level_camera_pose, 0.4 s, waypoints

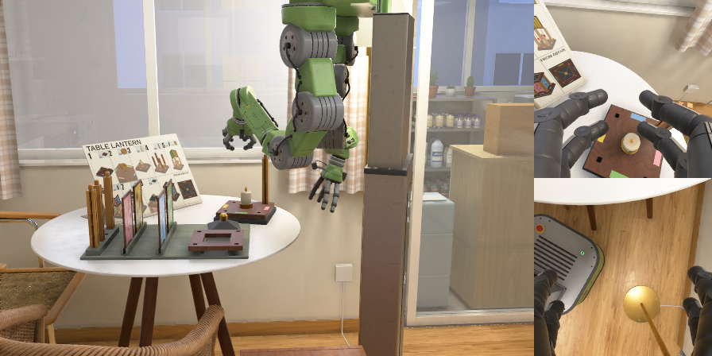R 202 528 2017, -34 94 -8, -23 0 97, 126, tips 18 -74 147, 18 74 147, -18 74 147, -18 -74 147. L -101 294 1957, -11 65 75, 99 -1 15, 31, tips 18 23 147, 18 -23 147, -18 -23 147, -18 23 146. Base. Camera 1295, 0 21 98, 100 0 0
R550632754466594492477500597126t500500500i500500500m500500500r500500500 L475574739489565575599499515031t500500500i500500500m500500500r500500500 B500500500

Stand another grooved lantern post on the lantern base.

L443574721456563564582500557030
